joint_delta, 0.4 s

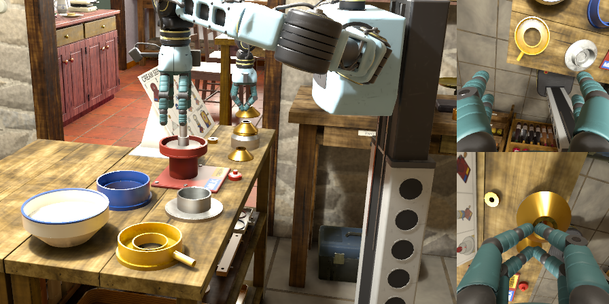R joints 75 112 -93 120 -94 73 6, 288 -487 145, 0 -1 -100, -100 -5 0, 0, tips 19 -6 130, 19 9 131, -19 5 130, -19 -5 130. L joints 114 62 -100 106 104 -98 135, 447 272 329, 0 0 -100, 0 -100 0, 112, tips 19 66 131, 19 -66 131, -19 -66 131, -19 66 131. Torso joints 693. Base. Camera 342 1397 631, 0 -94 -33, -100 0 2

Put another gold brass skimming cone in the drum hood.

R492480495513489489534500t500517491i500472483m500475485r500525484 L500501500501500500500500
